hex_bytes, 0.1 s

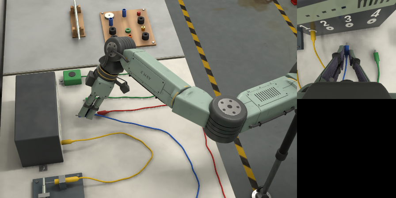R -157 1042 907, -42 88 -19, -10 17 98, 13. Base. Camera 1876, 2 73 68, 100 -3 0

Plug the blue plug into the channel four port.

85B8DA7E98297FE7BEFFF800800800
